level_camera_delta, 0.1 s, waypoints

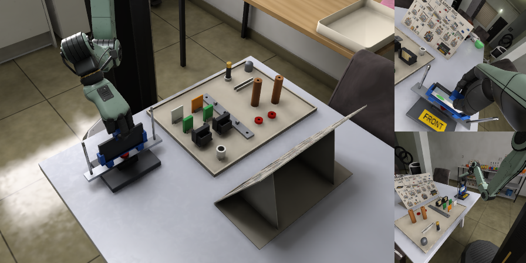R -223 854 844, -1 100 0, 66 0 -75, 15, tips 20 39 149, 31 74 150, 9 73 150, -14 51 67. Base. Camera 1778, 0 71 70, 100 -1 0

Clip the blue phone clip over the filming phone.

R500501500500500500487t501510498i499494498m499495498r500499501 B500500500
